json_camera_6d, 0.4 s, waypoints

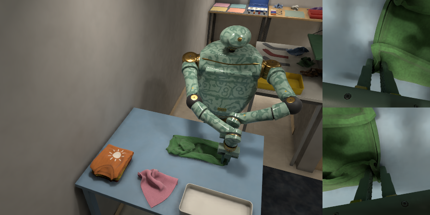R 358 308 1341, -5 79 61, 96 20 -18, 16. L 395 233 1441, -5 78 62, -97 -20 17, 16. Base. Camera 1072, -2 -80 -60
{"right": {"position": [0.358, 0.308, 1.341], "rotation": [0.264, -0.580, 0.770, 0.963, 0.204, -0.176], "gripper": 0.016}, "left": {"position": [0.395, 0.233, 1.441], "rotation": [-0.252, 0.589, -0.767, -0.966, -0.197, 0.166], "gripper": 0.016}, "base": [0.000, 0.000, 0.000]}

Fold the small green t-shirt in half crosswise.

{"right": {"position": [0.354, 0.310, 1.343], "rotation": [0.264, -0.586, 0.766, 0.963, 0.200, -0.179], "gripper": 0.007}, "left": {"position": [0.392, 0.233, 1.443], "rotation": [-0.252, 0.585, -0.771, -0.966, -0.193, 0.170], "gripper": 0.006}, "base": [0.000, 0.000, 0.000]}
